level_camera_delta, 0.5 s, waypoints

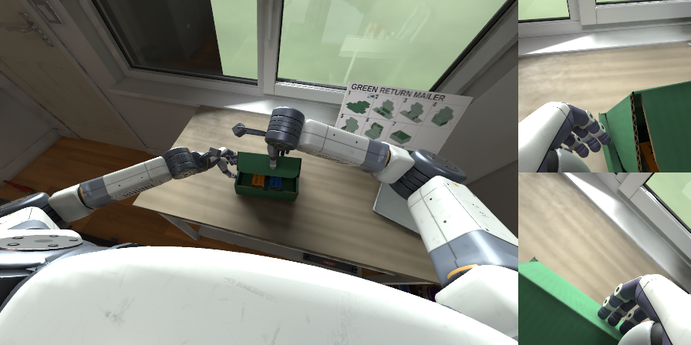R 48 459 353, -2 99 -12, 13 12 98, 47, tips 14 16 125, 21 77 125, 4 78 126, -13 74 122, -28 74 110. L -90 549 376, 55 83 -6, -7 -3 -100, 53, tips 17 -12 124, 21 -80 125, 4 -80 125, -13 -81 122, -28 -83 109. Base. Head 10 57. Camera 1375, 0 84 55, 100 0 0

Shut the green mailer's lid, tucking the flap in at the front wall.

R502525489540500494477t501509499i500495500m500497499r500497500l500499499 L500515499500500501498t497498501i500500500m500500500r500500500l500500500 B500500500 E501499
